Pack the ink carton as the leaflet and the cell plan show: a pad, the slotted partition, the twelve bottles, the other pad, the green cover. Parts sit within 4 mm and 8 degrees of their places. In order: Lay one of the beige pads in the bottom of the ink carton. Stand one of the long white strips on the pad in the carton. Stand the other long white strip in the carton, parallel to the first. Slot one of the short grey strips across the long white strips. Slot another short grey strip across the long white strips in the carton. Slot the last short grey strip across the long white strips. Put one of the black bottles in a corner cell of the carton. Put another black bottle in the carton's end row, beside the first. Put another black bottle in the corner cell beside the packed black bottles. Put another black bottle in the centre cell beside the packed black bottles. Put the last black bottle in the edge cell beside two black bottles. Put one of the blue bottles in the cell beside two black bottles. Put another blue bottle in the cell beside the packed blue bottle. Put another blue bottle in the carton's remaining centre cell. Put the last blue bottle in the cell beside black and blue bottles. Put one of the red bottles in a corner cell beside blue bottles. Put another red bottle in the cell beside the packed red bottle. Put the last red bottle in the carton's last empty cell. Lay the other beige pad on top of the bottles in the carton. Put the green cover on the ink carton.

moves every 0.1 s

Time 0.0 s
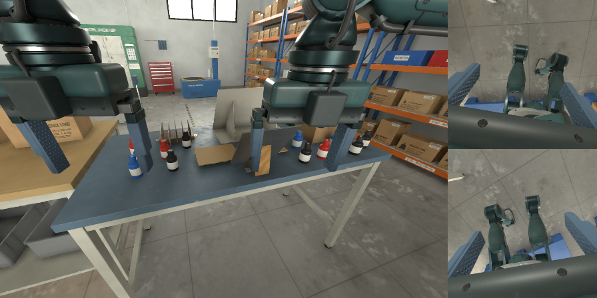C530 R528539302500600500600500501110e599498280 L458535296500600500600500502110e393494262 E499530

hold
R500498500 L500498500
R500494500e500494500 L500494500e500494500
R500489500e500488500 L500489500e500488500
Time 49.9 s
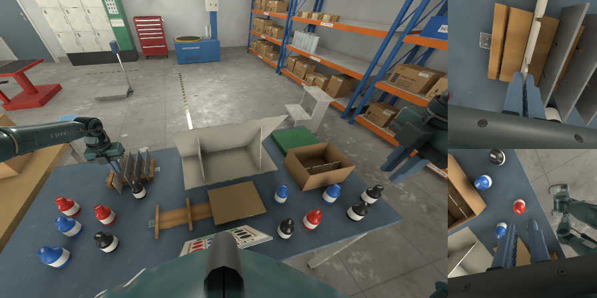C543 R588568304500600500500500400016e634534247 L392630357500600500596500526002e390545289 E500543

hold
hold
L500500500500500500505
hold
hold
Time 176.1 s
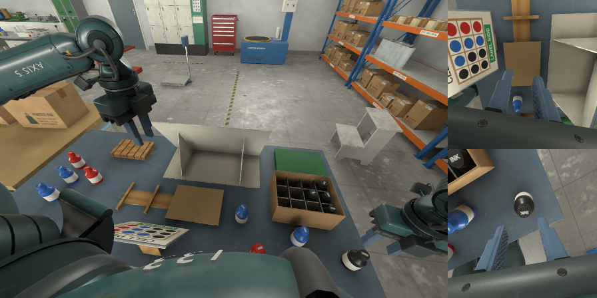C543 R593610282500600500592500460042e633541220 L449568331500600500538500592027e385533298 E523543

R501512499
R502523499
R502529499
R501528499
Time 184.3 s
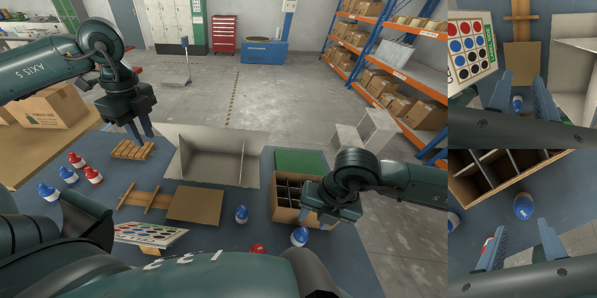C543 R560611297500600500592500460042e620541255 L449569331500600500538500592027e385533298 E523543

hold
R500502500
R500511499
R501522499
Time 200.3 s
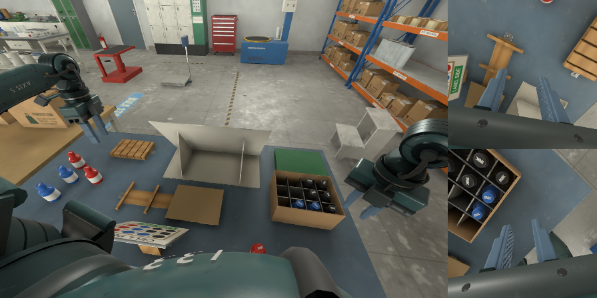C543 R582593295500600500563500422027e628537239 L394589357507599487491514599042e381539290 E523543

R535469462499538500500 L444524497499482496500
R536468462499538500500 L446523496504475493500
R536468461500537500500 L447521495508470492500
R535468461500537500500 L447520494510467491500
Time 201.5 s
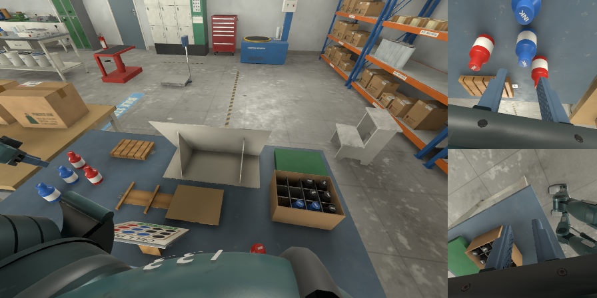C543 R611567264500600500461500408027e631534195 L338611350517590540408500540042e374549270 E523543

hold
hold
L503511507
L504521512500501499500
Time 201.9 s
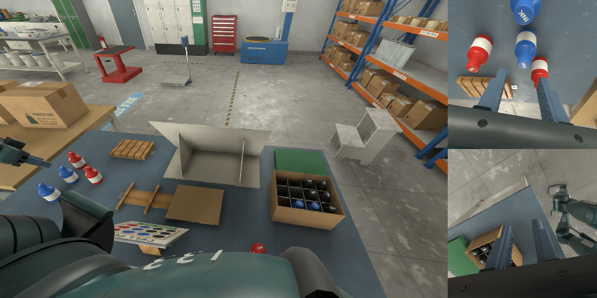C543 R611567264500600500461500408027e631534195 L339614351517590540408500540042e375549271 E523543

L504522512
L503517509
L503516506e504489519
L502515504e506482523
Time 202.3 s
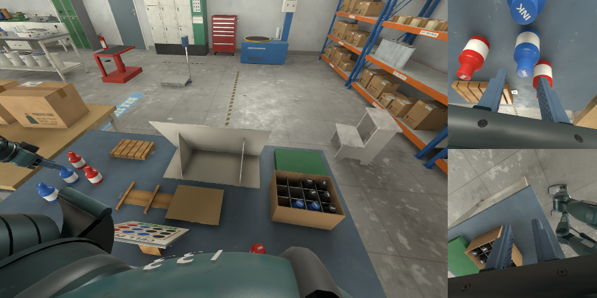C543 R611567264500600500462500408027e632534195 L340621355518590540409500541042e377547279 E523543

L501515502
L501513503
L502512502
hold
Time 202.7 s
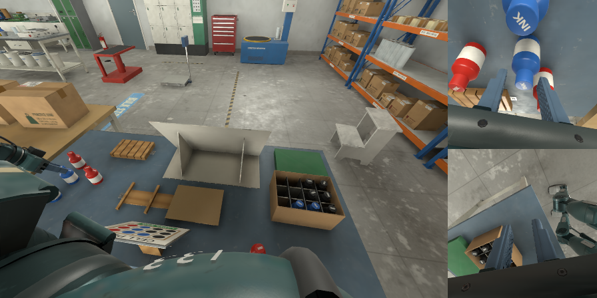C543 R611567264500600500462500408027e631534195 L340626356517590540409500541042e380543289 E523543

hold
L500500500500499499475
hold
L500500500500500500500
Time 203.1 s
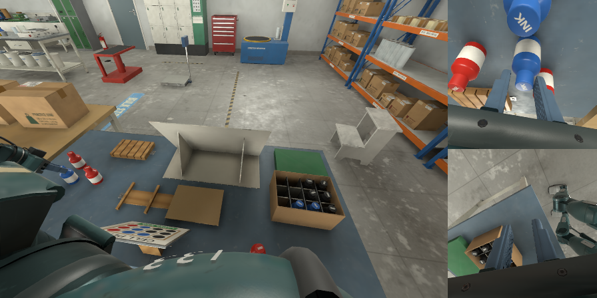C543 R611567264500600500462500408027e631534195 L340627356518590540408500540028e381544289 E523543

hold
L500500500
hold
L500500500500500500493
L500500500500500500504
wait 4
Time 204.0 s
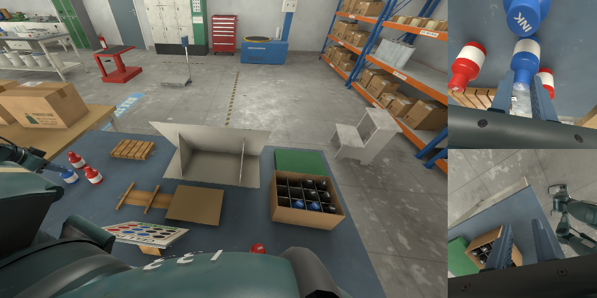C543 R611567264500600500462500408027e631534195 L340627356518590540408500540023e380544289 E523543

L501489501
L502479502
L507471505501500500500e488497472
L517466511503500501500e489492470
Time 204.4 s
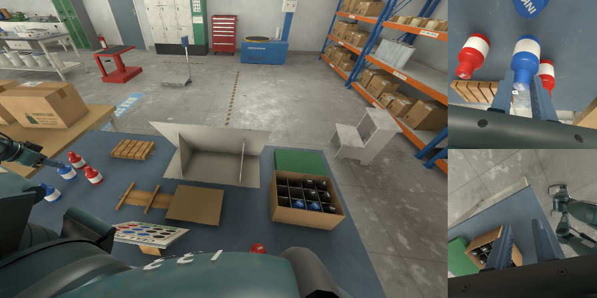C543 R611567264500600500462500408027e632534195 L342620357518590540408501540023e377543282 E523543

L527462517505499502500
L538460522506499502500
L546460522506499502500
L553463518507499502500
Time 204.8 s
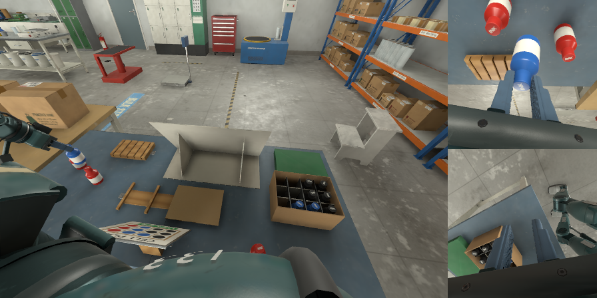C543 R611568264500600500462500408027e632534195 L357604365514587547408495538023e374539270 E523543

L558469513506499501500
L561475506502498500500
L563480500499497499500
L564486494497497498500e500498499
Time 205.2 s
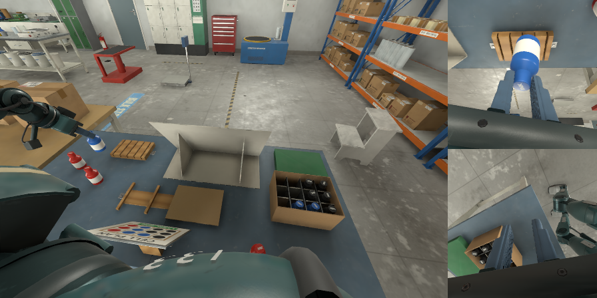C543 R611568264500600500462500408027e632534195 L378594368511585551407491536023e373535266 E523543

L564490489496496497500
L564494486496496497500
L564497483496497498500
L564499482496497498500
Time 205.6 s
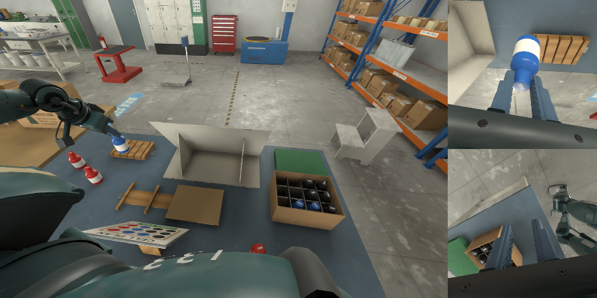C543 R611567264500600500462500408027e632534195 L409589362511588546405496530023e374534268 E523543

L564498482496497497500
L564498482495497497500
L563497482495496497500
L564496483496497497500
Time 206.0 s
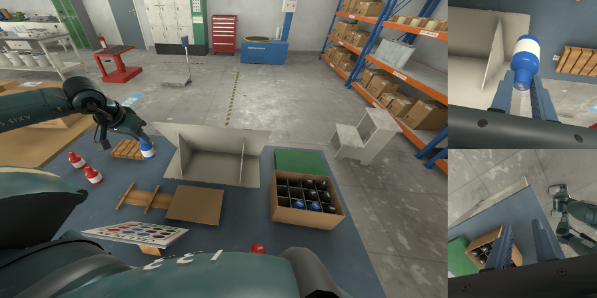C543 R611567264500600500462500408027e632534195 L433588356511590542404500527023e377536280 E523543

L564496484498498498500
L564495484500498498500
L564494485501499498500e529511550
L564492486502500498500
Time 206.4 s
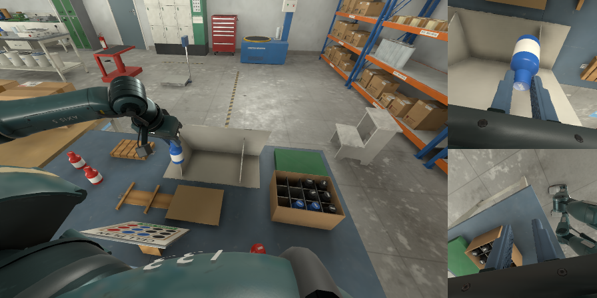C543 R611567264500600500462500408027e632534195 L464586348512591540403503523023e387542300 E523543

L564491487502500498500
L564493487501500498500
L564495487502500498500e560501544
L565498487502500498500e563499538
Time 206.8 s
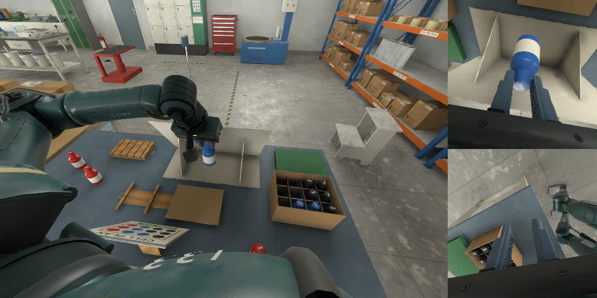C543 R611567264500600500462500408027e632534195 L491582343514589543403504523023e410544321 E523543

L565501487502500498500e568501530
Re500498499 L564505487e569504523
L563509486500499500500e571504516
L563512486499498501500
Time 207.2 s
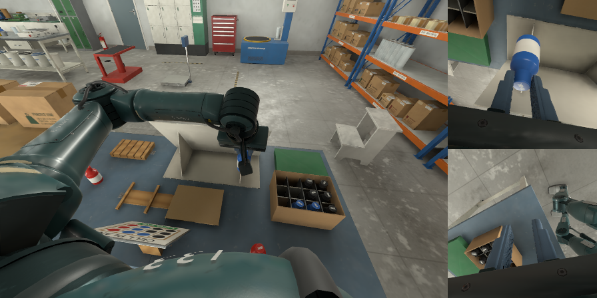C543 R611567264500600500462500408027e632534195 L519585338514588545403504522023e439545332 E523543

L563513487499498501500
L561518487498498501500
L561519487498498501500
L560519487499499501500
